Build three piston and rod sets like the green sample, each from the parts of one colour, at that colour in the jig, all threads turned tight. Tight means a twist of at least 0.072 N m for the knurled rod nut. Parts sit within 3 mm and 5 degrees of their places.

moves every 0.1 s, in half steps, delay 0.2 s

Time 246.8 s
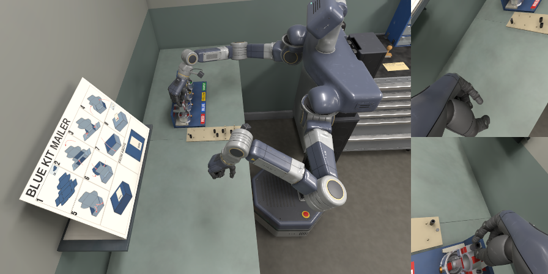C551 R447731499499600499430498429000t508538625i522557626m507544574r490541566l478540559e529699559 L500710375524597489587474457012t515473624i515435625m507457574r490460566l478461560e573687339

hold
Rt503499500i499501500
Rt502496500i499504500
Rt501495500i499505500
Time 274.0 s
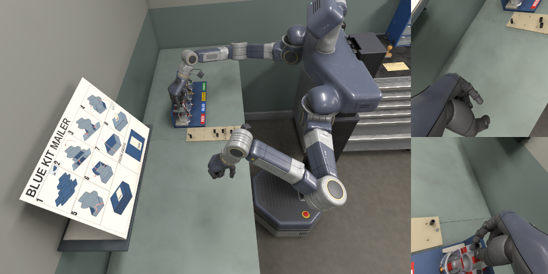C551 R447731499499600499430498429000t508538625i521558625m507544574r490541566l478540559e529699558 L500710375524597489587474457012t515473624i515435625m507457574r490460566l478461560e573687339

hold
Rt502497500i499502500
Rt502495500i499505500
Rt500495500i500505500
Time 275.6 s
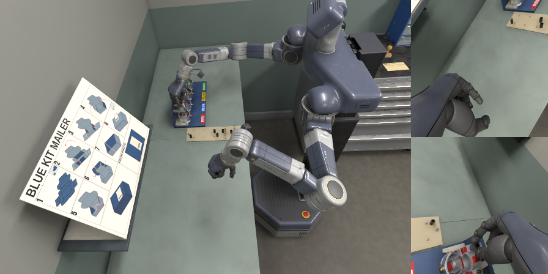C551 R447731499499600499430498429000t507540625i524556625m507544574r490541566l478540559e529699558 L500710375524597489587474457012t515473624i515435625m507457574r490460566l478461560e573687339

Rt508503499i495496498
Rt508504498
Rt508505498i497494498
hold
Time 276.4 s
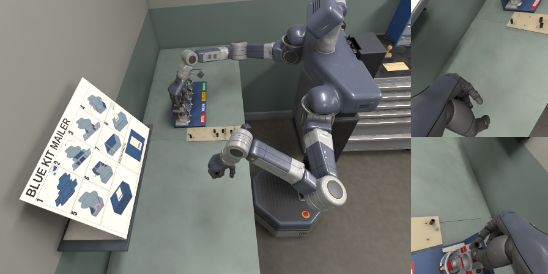C551 R447731499499600499430498429001t515535625i516559625m507544574r490541566l478540559e529699559 L500710375524597489587474457012t515473624i515435625m507457574r490460566l478461560e573687339

Rt492500500i508500500
Rt488504500i511496500
Rt489506500i509494500
Rt496507500i504494500
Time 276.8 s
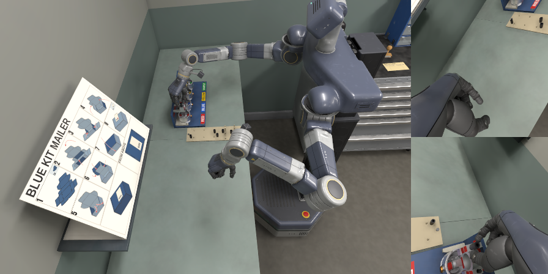C551 R447731499499600499430498429007t513531625i519564626m507544574r490541566l478540559e529699559 L500710375524597489587474457012t515473624i515435625m507457574r490460566l478461560e573687339

Rt503508500i499493499
Rt507508499i496492498
Rt507505499i496494498
hold
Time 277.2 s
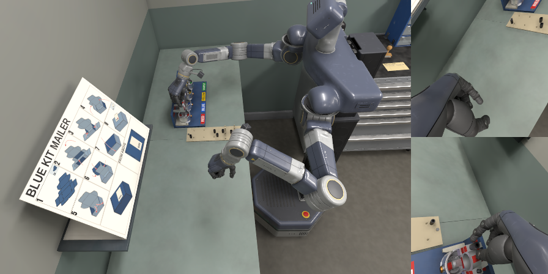C551 R447731499499600499430498429000t504539625i527556626m507544574r490541566l478540559e529699558 L500710375524597489587474457012t515473624i515435625m507457574r490460566l478461560e573687339

Rt506503499i497496498
Rt506503499i496496498
Rt507503499i496496498
Rt508504499i496496498
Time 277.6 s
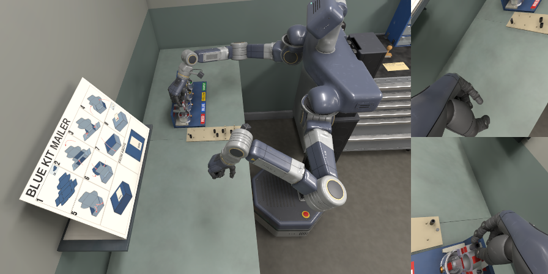C551 R447731499499600499430498429000t507540624i524556625m507544574r490541566l478540559e529699558 L500710375524597489587474457012t515473624i515435625m507457574r490460566l478461560e573687339

Rt508505498i496495498
Rt508506498i496495498
hold
Rt503499500i498501500
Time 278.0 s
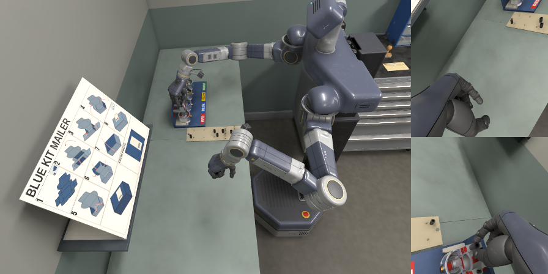C551 R447731499499600499430498429000t511537625i519558625m507544574r490541566l478540559e529699558 L500710375524597489587474457012t515473624i515435625m507457574r490460566l478461560e573687339

R503498500t502497500i499503500
Rt502495500i499505500
Rt500496500i501504500
Rt494499500i506502500
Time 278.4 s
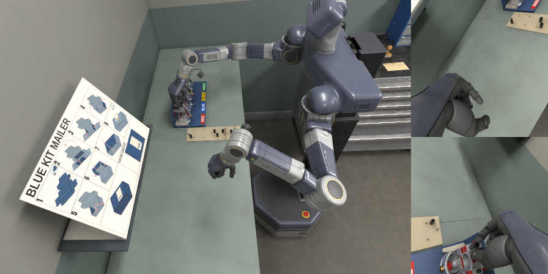C551 R447731499499600499430498429003t515534625i516560625m507544574r490541566l478540559e529699559 L500710375524597489587474457012t515473624i515435625m507457574r490460566l478461560e573687339

Rt489503500i510498500
Rt488506500i511495500
Rt493507500i506494500
Rt500507499i501493499
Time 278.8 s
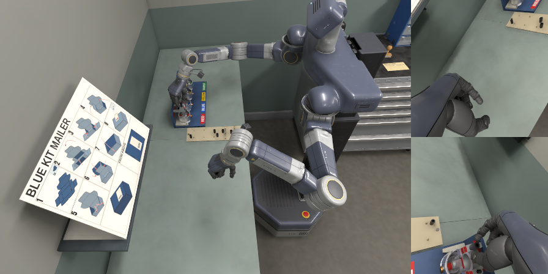C551 R447731499499600499430498429007t510532625i521563625m507544574r490541566l478540559e529699558 L500710375524597489587474457012t515473624i515435625m507457574r490460566l478461560e573687339

Rt505508499i496492498
Rt507507499i496492498
Rt506503500i497495499
Ri497496499
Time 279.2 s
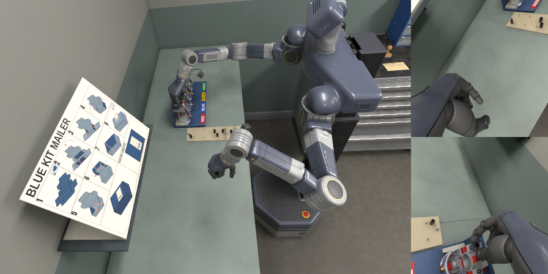C551 R447731499499600499430498429000t504539625i527556625m507544574r490541566l478540559e529699558 L500710375524597489587474457012t515473624i515435625m507457574r490460566l478461560e573687339

Rt506503499
Rt507503499i496496498
Rt508503499i496496498
Rt508504499i495496498
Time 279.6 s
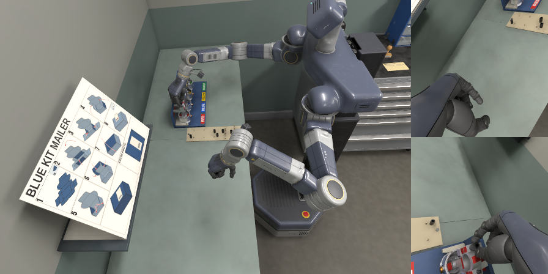C551 R447731499499600499430498429000t507540625i523556626m507544574r490541566l478540559e529699558 L500710375524597489587474457012t515473624i515435625m507457574r490460566l478461560e573687339

Rt509505498i496495498
hold
Ri499494498
Rt503498500i499502500
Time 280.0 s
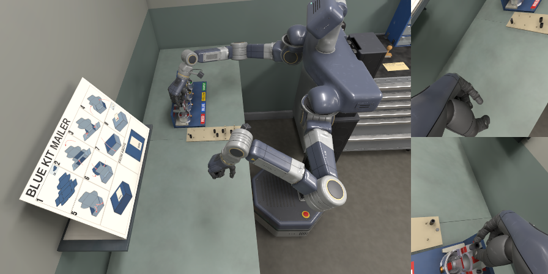C551 R447731499499600499430498429000t511536625i518559626m507544574r490541566l478540559e529699558 L500710375524597489587474457012t515473624i515435625m507457574r490460566l478461560e573687339

Rt503495500i499505500
Rt501495500
Rt496497500i503503500
Rt490501500i508499500
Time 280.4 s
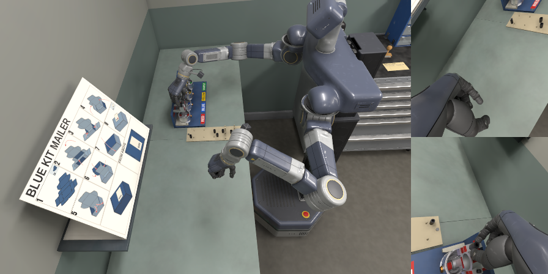C551 R447731499499600499430498429002t515535625i516560625m507544574r490541566l478540559e529699558 L500710375524597489587474457012t515473624i515435625m507457574r490460566l478461560e573687339

Rt488505500i511496500
Rt491507500i509494500
Rt497507499i503494499
Rt503508499i498493499
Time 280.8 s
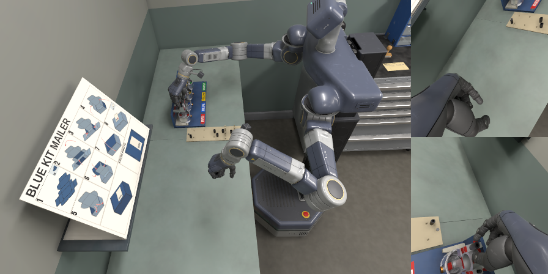C551 R447731499499600499430498429005t507532625i523562626m507544574r490541566l478540559e529699558 L500710375524597489587474457012t515473624i515435625m507457574r490460566l478461560e573687339

Rt507508499i496492498
Rt507504500i496495499
hold
Rt506503499i497496498
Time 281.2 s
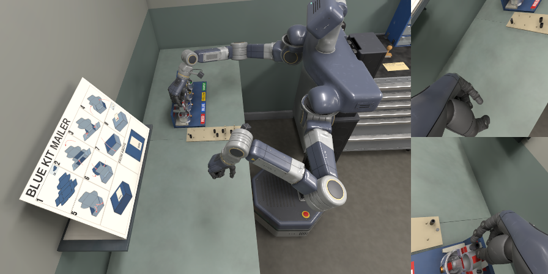C551 R447731499499600499430498429000t506541624i525555625m507544574r490541566l478540559e529699558 L500710375524597489587474457012t515473624i515435625m507457574r490460566l478461560e573687339

Rt507503499i497496498
Rt507503499i496496498
Rt508503499i496496498
Rt509504498i496495498
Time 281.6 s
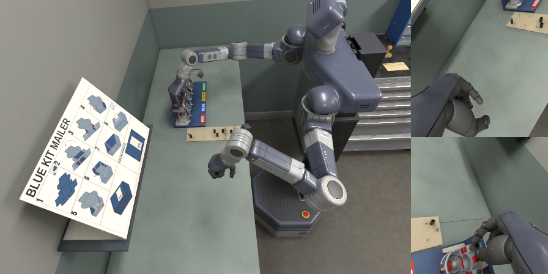C551 R447731499499600499430498429000t507540625i523556625m507544574r490541566l478540559e529699558 L500710375524597489587474457012t515473624i515435625m507457574r490460566l478461560e573687339

Ri497495498
Rt508506498
Rt505499500i498501500
Rt504496500i498504500
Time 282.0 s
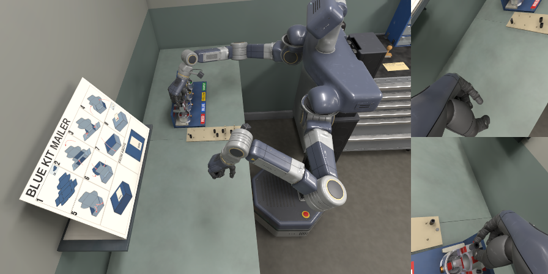C551 R447731499499600499430498429000t511536624i517558625m507544574r490541566l478540559e529699558 L500710375524597489587474457012t515473624i515435625m507457574r490460566l478461560e573687339

Rt504495500i499505500
Rt499496500i502504500
Rt493499500i507501500
R501500502t488503500i510497500
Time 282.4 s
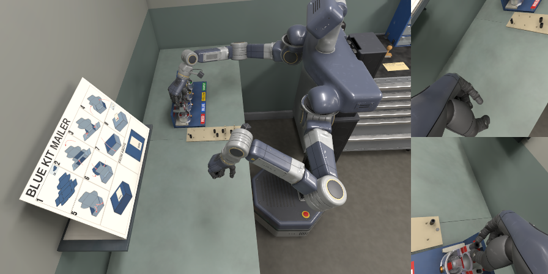C551 R447731499499600499430498429003t515534624i515561625m507544574r490541566l478540559e529699558 L500710375524597489587474457012t515473624i515435625m507457574r490460566l478461560e573687339

Rt488506500i510495500
Rt494507500i505494500
Rt501508500i500493499
Rt506508499i496492498
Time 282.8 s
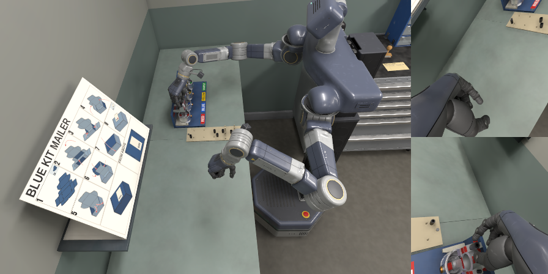C551 R447731499499600499430498429003t505534625i525561625m507544574r490541566l478540559e529699558 L500710375524597489587474457012t515473624i515435625m507457574r490460566l478461560e573687339

Rt507507499i496493498
Rt506503500i497496499
Rt506502500i497496499
Rt507502499i497496498
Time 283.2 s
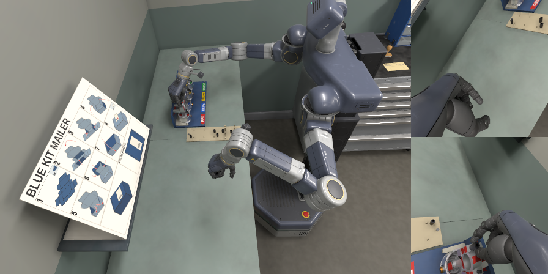C551 R447731499499600499430498429000t506541624i525555625m507544574r490541566l478540559e529700558 L500710375524597489587474457012t515473624i515435625m507457574r490460566l478461560e573687339

Rt507503499i496496498
Rt509503499i496496498
Ri495496498
Rt510504498
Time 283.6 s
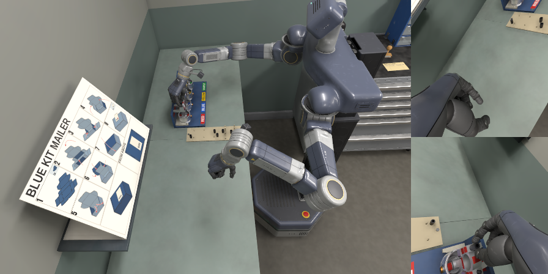C551 R447731499499600499430498429000t507539624i522557625m507544574r490541566l478540559e529700558 L500710375524597489587474457012t515473624i515435625m507457574r490460566l478461560e573687339

hold
hold
Rt505495501i499504500
Rt504493501i498506500
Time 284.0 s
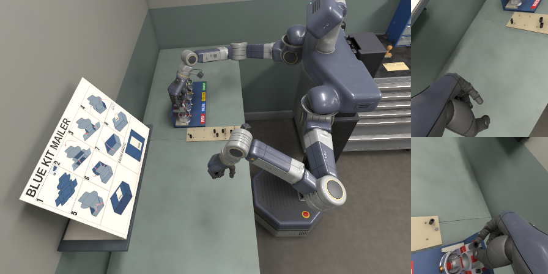C551 R446731499499600499430498429000t512538624i517558625m507544574r490541566l478540559e529699558 L500710375524597489587474457012t515473624i515435625m507457574r490460566l478461560e573687339

Rt503493501i500506500
Rt496497500i504503500
Rt490501500i509499500
Rt488505500i511495500
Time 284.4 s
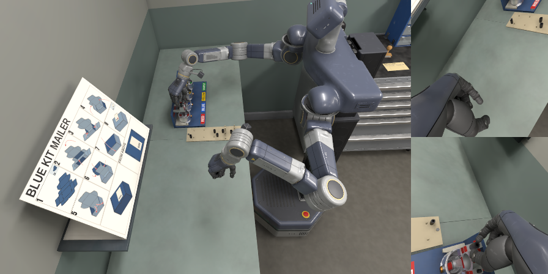C551 R447731499499600499430498429007t515532625i516563625m507544574r490541566l478540559e529699559 L500710375523597489587474457012t515473624i515435625m507457574r490460566l478461560e573687339

Rt492507500i508494500
Rt498507500i502493500
Rt504508499i497492499
Rt507508499i495492498
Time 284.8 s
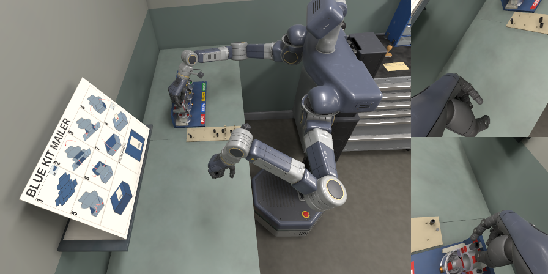C551 R447731499499600499430498429002t504535625i527560625m507544574r490541566l478540559e529699558 L500710375524597489587474457012t515473624i515435625m507457574r490460566l478461560e573687339

Rt506504500i496495499
Rt506503500i497496499
Rt506503499i497496498
Rt507503499i497496498
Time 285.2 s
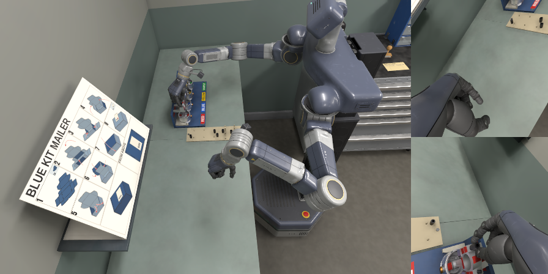C551 R447731499499600499430498429000t506540625i524555625m507544574r490541566l478540559e529699558 L500710375524597489587474457012t515473624i515435625m507457574r490460566l478461560e573687339

Rt508503499i496496498
Rt509503499i496496498
Rt510504499i496496498
Ri497495498
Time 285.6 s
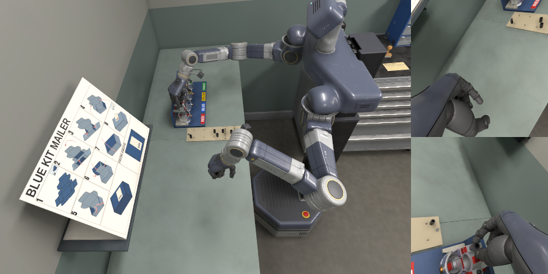C551 R447731499499600499430498429000t507539624i521557625m507544574r490541566l478540559e529700558 L500710375524597489587474457012t515473624i515435625m507457574r490460566l478461560e573687339

hold
Rt506503499i500496499
Rt505497500i500501500
Rt505492500i499506500
hold
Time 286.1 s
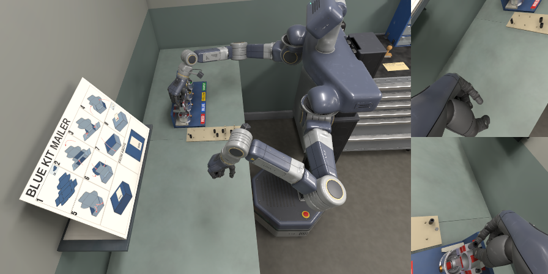C551 R446731499498600499430498429000t511539624i516558625m507544574r490541566l478540559e529699558 L500710375524597489587474457012t515473624i515435625m507457574r490460566l478461560e573687339

hold
Rt500498500
R501500502i500501500
hold
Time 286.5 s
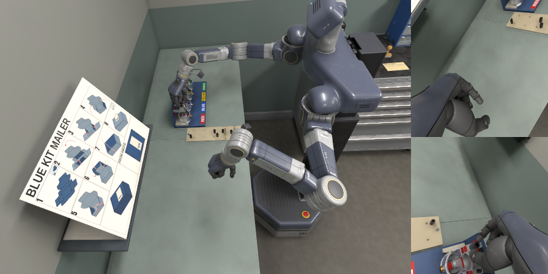C551 R447731499499600499430498429007t516532624i515563625m507544574r490541566l478540559e529699558 L500710375523597489587474457012t515473624i515435625m507457574r490460566l478461560e573687339

hold
Rt499499500l500499500
hold
R504494502t499497500i499501500
R507478499
R518470493
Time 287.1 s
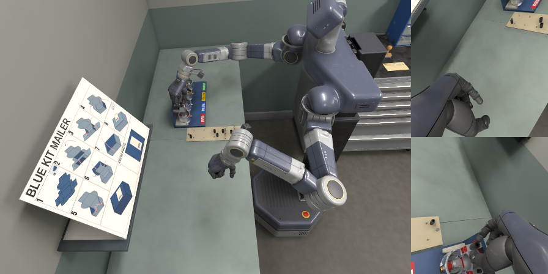C551 R447731499499600499430498429008t515530624i516564625m507544574r490541566l478539559e529700558 L500710375524597489587474457012t515473624i515435625m507457574r490460566l478461560e573687339

R547500478500498500500i500501500
R575538464500496500500
R588556458500496500500e531542521
R589558456502496499500e531538518
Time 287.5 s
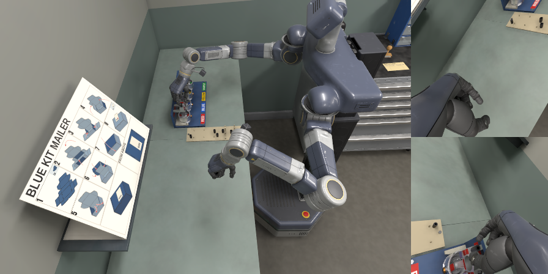C551 R452729496499600499430498429011t515528624i515565625m507544574r490541566l478539559e530700560 L500710375524597489587474457012t515473624i515435625m507457574r490460566l478461560e573687339

R591558455502496499500e529542509
R588558455500496500500e530544503
R587556456499496498500e527542500
R579554460500496497500
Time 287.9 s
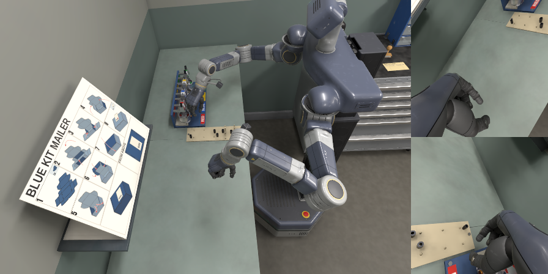C551 R471741486499600500432499426011t515528624i515565625m507544574r490541566l478539559e537709564 L500710375524597489587474457012t515473624i515435625m507457574r490460566l478461560e573687339

R557550474
R532540485
R514522495
hold
